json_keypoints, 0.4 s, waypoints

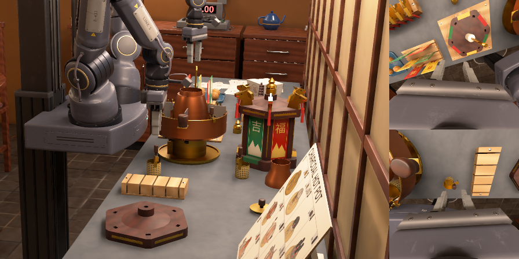R 254 -183 152, 0 1 -100, 7 -100 -1, 36. L 284 409 262, 0 0 -100, -41 -91 0, 44. Base. Camera 560 -1842 651, -11 95 -28, 99 13 4
{"right": {"points": [254.1, -184.0, 272.1, 252.3, -155.5, 152.3, 256.2, -211.1, 152.0]}, "left": {"points": [283.9, 408.7, 381.5, 271.1, 379.8, 261.4, 297.5, 438.0, 261.6]}, "base": [0.0, 0.0, 0.000]}

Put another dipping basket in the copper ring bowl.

{"right": {"points": [255.0, -184.6, 211.0, 253.7, -156.7, 91.0, 257.3, -212.4, 91.0]}, "left": {"points": [284.1, 408.8, 381.2, 271.3, 379.9, 261.2, 297.7, 438.1, 261.3]}, "base": [0.0, -0.1, 0.000]}
